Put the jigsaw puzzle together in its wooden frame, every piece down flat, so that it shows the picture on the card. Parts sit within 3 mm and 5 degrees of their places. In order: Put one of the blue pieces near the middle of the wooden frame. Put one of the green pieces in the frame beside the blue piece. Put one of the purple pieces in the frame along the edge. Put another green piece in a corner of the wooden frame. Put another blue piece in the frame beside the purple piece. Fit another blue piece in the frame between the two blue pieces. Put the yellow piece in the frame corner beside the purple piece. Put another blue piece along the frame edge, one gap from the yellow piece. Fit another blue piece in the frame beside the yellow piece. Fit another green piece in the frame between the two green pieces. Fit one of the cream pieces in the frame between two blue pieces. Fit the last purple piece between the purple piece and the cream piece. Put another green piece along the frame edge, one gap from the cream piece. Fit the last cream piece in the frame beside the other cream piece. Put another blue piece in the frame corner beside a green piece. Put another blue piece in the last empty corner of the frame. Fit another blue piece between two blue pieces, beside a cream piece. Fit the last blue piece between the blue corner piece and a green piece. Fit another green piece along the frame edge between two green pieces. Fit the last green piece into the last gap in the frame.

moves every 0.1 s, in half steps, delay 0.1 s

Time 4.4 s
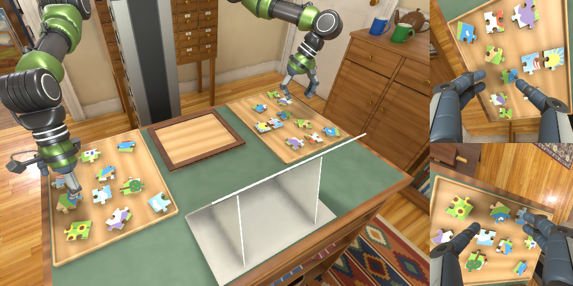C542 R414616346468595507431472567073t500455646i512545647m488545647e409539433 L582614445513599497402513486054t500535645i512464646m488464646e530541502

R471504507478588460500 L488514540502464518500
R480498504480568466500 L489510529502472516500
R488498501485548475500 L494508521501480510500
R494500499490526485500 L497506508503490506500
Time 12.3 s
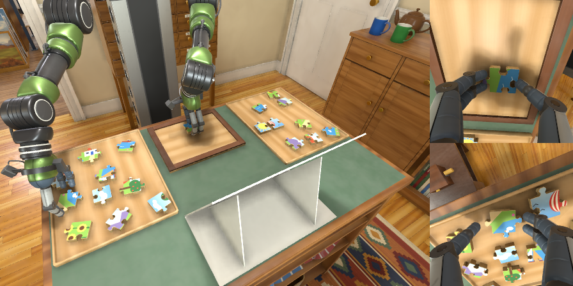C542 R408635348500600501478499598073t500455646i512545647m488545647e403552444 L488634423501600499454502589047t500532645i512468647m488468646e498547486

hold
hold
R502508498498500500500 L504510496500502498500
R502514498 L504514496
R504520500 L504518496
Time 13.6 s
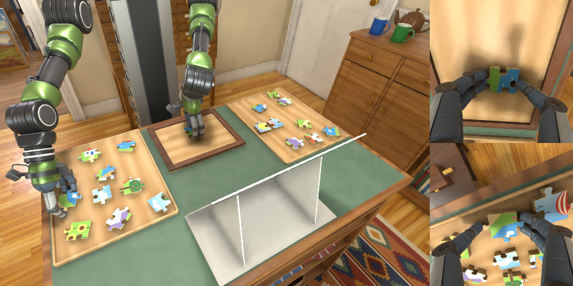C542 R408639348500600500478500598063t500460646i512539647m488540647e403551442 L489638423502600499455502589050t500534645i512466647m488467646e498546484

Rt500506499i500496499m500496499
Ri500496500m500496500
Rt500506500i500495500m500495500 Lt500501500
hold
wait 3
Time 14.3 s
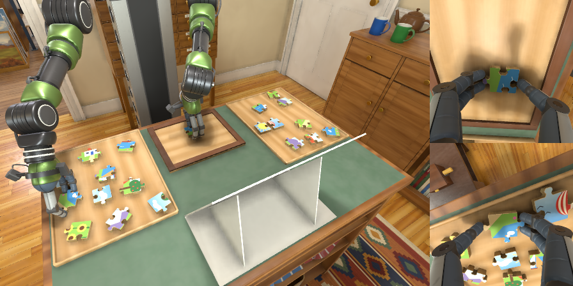C542 R408639348500600500478500598061t500461646i512539646m488539646e403551442 L489638423502600499455502589055t500536645i512464647m488465646e498546484

R504502498
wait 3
R502494500 L502496496
R502486500 L502488498
R502474498 L502482498
R504470500500498502500 L504480500t500505500i500496500m500496500
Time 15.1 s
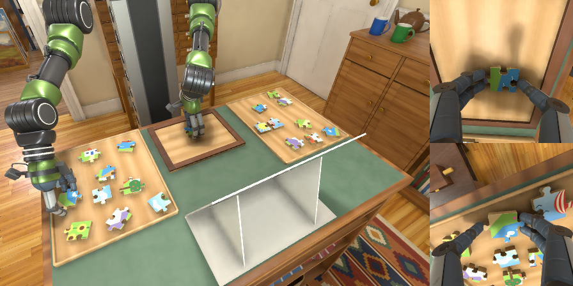C542 R408637348500600500478500598061t500461646i512539646m488539646e403552444 L489636423502600499455502589055t500536645i512464647m488465646e498547485

R511476505498488500500 L508486501494502499500t500510500i500491500m500490500
R518486514498472500500 L517492506486506500500m500491500
R527492527496452500500 L536492520476516499500i500494500
R535496541494434501500 L560490534470526497500
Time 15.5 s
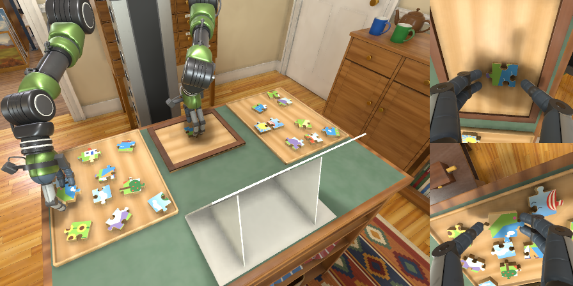C542 R410632349500600499468500595061t500461646i512539646m488539646e403553448 L490633423502600493457507590071t500545645i512457647m488457647e499551493

R544496550492418501500 L590488553469538491500
R550498557490408501500 L614490564474548485500
R555498560488398503500 L628496571488554479500
R557500562488392505500 L635502572501558476500
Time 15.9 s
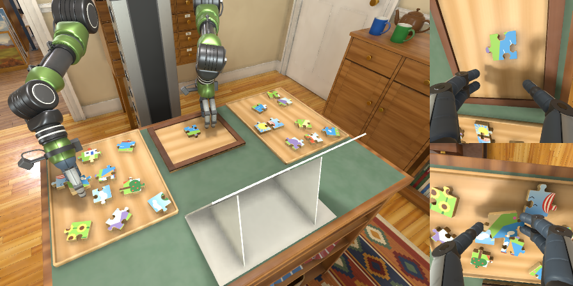C542 R416631357500600495431503572061t500461646i512539646m488539646e403555454 L504630431503597476477524594073t500546645i512455647m488455646e501555510

R559502564489388507500 L638506572514558476500
R559502564489386507500 L638510572522558478500
R560504568489384509500 L640510571524558481500
R560502568489384509500 L639510574525560485500
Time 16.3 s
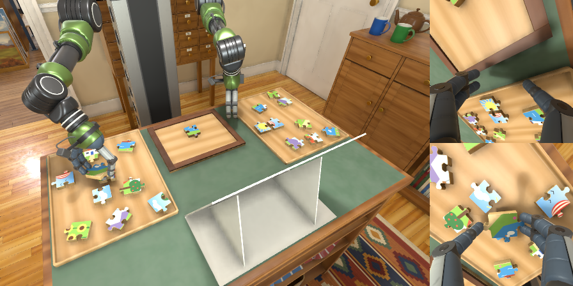C542 R428631370502599486400502503061t500461646i512539646m488539646e404556460 L531630446508597479519519596073t500546645i512455647m488455646e502557520

R560504570487384511500 L641510573525560489500
R558504568485386512500 L641510573523562493500
R558504568485386514500 L641512573522562498500
R558502568486386516500 L638512572520560502500
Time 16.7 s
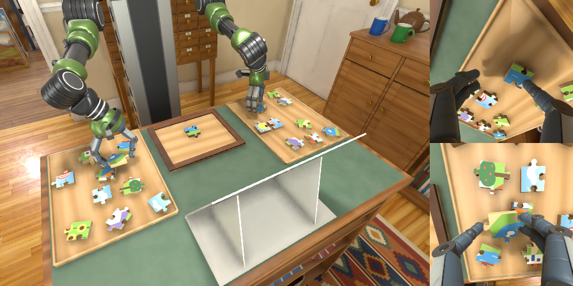C542 R437630381506598480417494444061t500461646i512539646m488539646e405557463 L553631458507599488550507586073t500546645i512455647m488455646e503557522

R560500568484386516500 L632514568519556504500
R560500568482388516500 L619514560515552504500
R558500568480388516500 L594518546511542505500
R558500568478388517500 L566520533506530503500
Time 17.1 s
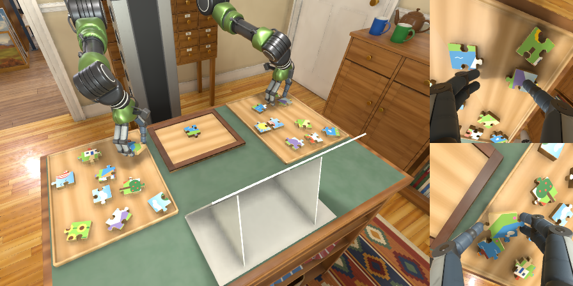C542 R448630394513596476475480405061t500461646i512539646m488539646e406557467 L576633471501600497577501564073t500546645i512455647m488455646e506557521

R558502568480388518500 L538516516
R558502568482388520500
R557504566482388520500 L506506497500502498500
R559504566484388520500
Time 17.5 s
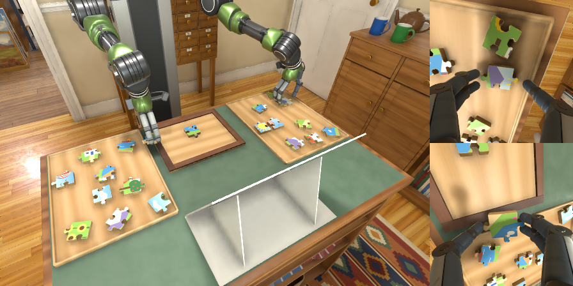C542 R460629408520595475551468420061t500461646i512539646m488539646e405557473 L584635475499600500585501553073t500546645i512455647m488455646e509556519

R559506566486390522500
R559508566489390525500
R559512564495390531500
R559518562502392534500
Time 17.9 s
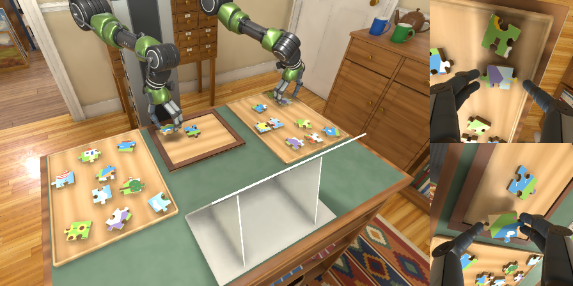C542 R469630419522595480590472467061t500461646i512539646m488539646e406557473 L584635475500600500585500553073t500546645i512455647m488455646e509556520

R554520556508400535500
R548520549512412533500
R536518536511432529500
R527516525511454523500 L500502498
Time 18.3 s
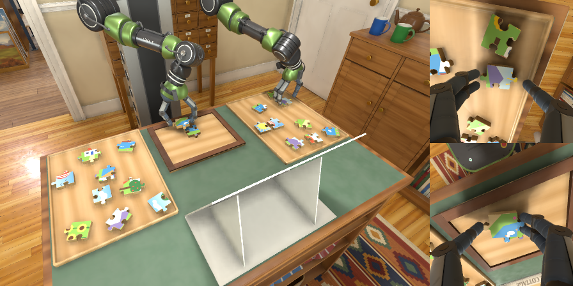C542 R478633430510599494596492528061t500461646i512539646m488539646e414556470 L584635475500600500585500553073t500546645i512455647m488455646e509556519

R513512513508474515500
R506506503
hold
hold
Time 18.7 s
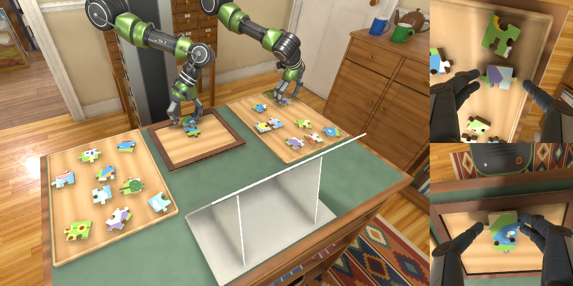C542 R481634434499600500588501548061t500461646i512539646m488539646e421555469 L584635475500600500585501553073t500546645i512455647m488455646e509556520

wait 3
R500504496 L500502496
hold
hold
R500504498
hold
L500504496
hold
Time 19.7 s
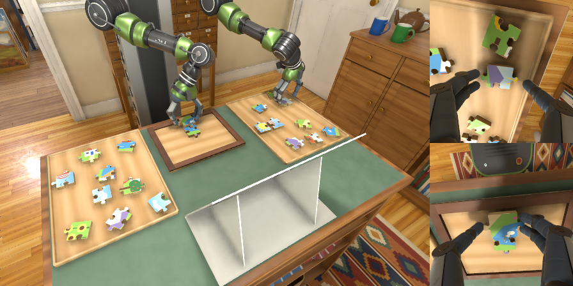C542 R481634434499600500588501548061t500461646i512539646m488539646e421555469 L584635475500600500585501553073t500546645i512455647m488455646e509556520

R498504498 L500508496
R496504498 L499514494
R496506498 L501518494
R498508498 L502520496
R500516498 L502518496
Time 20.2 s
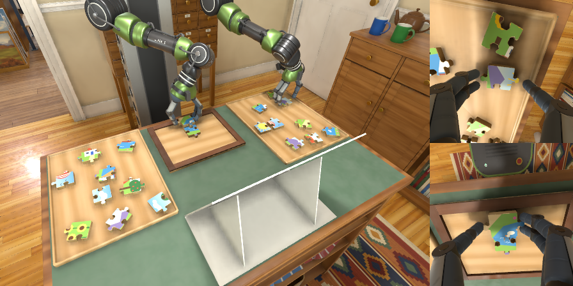C542 R481634434499600500588501548061t500461646i512539646m488539646e420555469 L584637475499600500585501553073t500546645i512455647m488455646e510556519

R500520498 L500516498t500497500i500503500m500503500
R500520498 Lt500496500
R502514498t500504499i500497500m500496500 Li500503500m500503500
Rt500501500i500499500m500499500 Lt500495500i500505500m500505500
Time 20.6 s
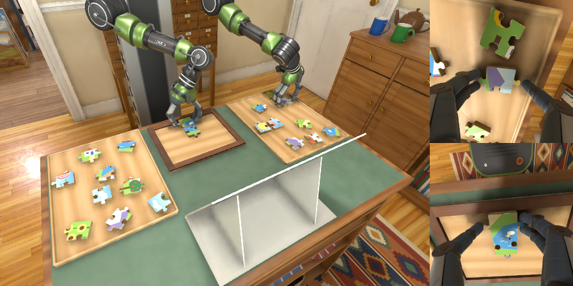C542 R481637434499600500588501548061t500461646i512539646m488539646e421555469 L584639475500600500585501553070t500544645i512457647m488457646e510556518

R500506498t500499500i500501500m500501500 Lt500495500i500505500m500505500
Rt500498500i500502500m500502500 Lt500495500i500505500m500505500
Rt500497500i500504500m500504500 Lt500499500i500501500m500501500
Rt500496500i500504500 Lt500496500i500502500m500503500
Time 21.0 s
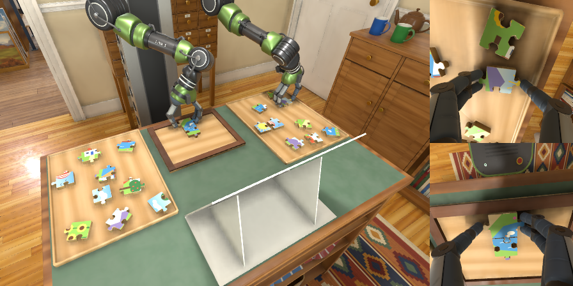C542 R481638434499600500588501548063t500460645i512540646m488540646e421555469 L584639475500600500585501553063t500540645i512461647m488460647e510556519

Rt500497500m500503500 Lt500494500i500504500m500504500
Rt500498500i500501500m500501500
Li500505500m500505500
hold
Li500505499
Lt500494499
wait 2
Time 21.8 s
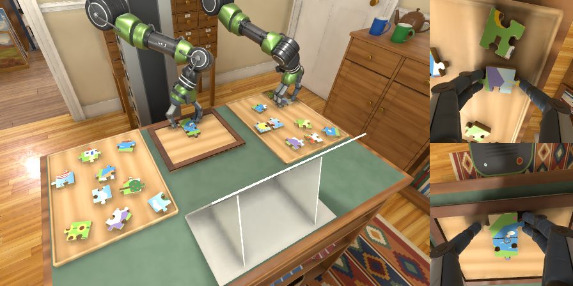C542 R481638434499600500588501548070t500456645i512543646m488543647e421555469 L584639475500600500585501553061t500539645i512462647m488461647e510556518

R502494498 L500496496
R502486498 L500486496
R500480498 L500474498
R497478494t500501500i500499500m500499500 L498468496500502500500
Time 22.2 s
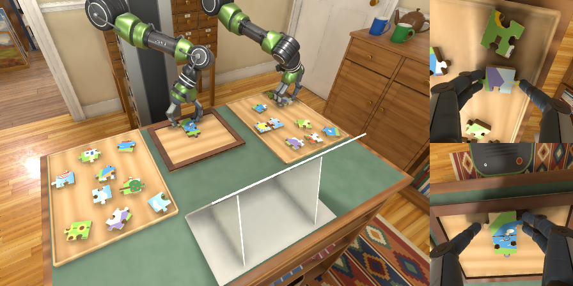C542 R481636434499600500588501548070t500456645i512543646m488543647e421555469 L584637475500600500585501553060t500539645i512462646m488461647e510556519

R487478473500504498500 L482472482500514500500
R474480446500508498500 L458480466500528500500
R452484411500512500500 L426488444500548500500
R439486382500516500500 L401492424500562500500
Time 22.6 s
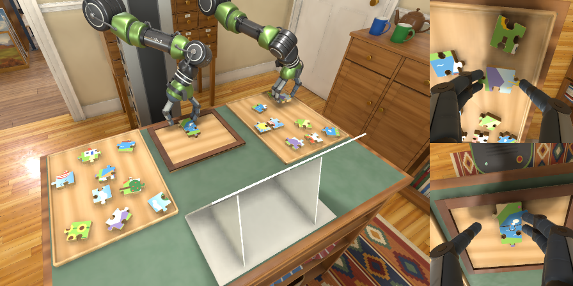C542 R478631429500600500589500545069t500457645i512543647m488543647e418556469 L580632471500600500590500543060t500539645i512462646m488461647e507557521

R429488365500518500500 L388496414500572500500
R426490359500520500500 L384498410500576502500
R424494357498520502500 L384500410500576502500
R426494357498520502500 L384502410500576502500
